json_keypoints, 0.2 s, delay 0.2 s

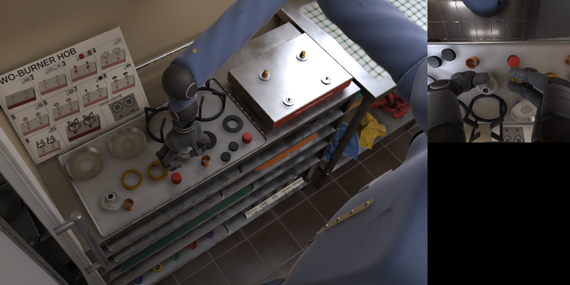R 628 20 82, 0 0 -100, 27 96 0, 34, tips 0 -29 159, 15 27 160, -15 27 160. Base. Camera 143 457 1229, 34 -40 -85, -71 -70 4
{"arm": {"points": [628.2, 19.3, 201.6, 620.9, -6.2, 81.5, 635.4, 45.8, 81.7], "thumb": [0.0, -29.0, 158.7], "index": [15.2, 27.5, 160.1], "middle": [-15.2, 27.5, 160.2]}, "base": [0.0, 0.0, 0.000]}

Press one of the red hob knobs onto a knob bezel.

{"arm": {"points": [622.6, 60.4, 176.7, 621.5, 34.0, 56.6, 625.3, 88.0, 56.8], "thumb": [0.0, -29.1, 158.7], "index": [15.2, 27.6, 160.0], "middle": [-15.2, 27.3, 160.1]}, "base": [0.0, 0.1, 0.000]}
